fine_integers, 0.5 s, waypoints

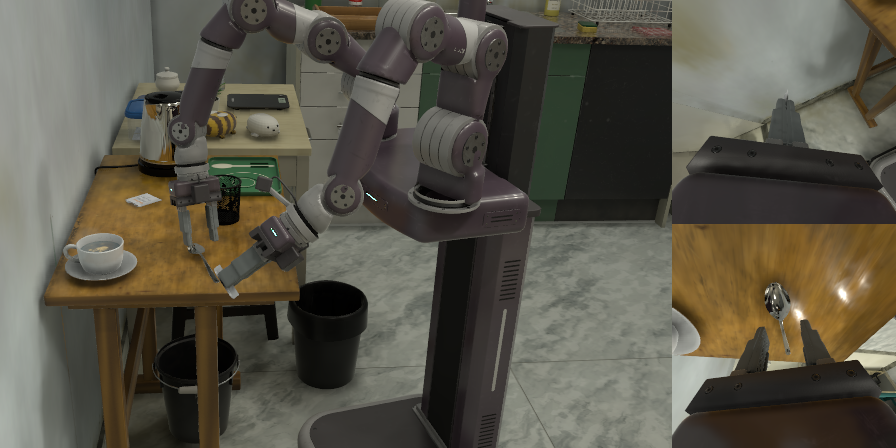R 445 -129 801, -5 26 -97, -99 -16 1, 45. L 467 259 913, 78 -11 -61, -52 -67 -54, 0. Base. Camera 696 1346 1512, -32 -85 -41, -94 33 4
44476,-12917,80079,-22588,19142,3051,4547,46651,25892,91264,-23532,11210,-12159,0,0,0,0

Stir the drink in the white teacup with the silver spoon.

43971,-9083,80785,-25382,21463,-3627,4547,46667,25923,91251,-23522,11219,-12157,0,-10,-13,-1
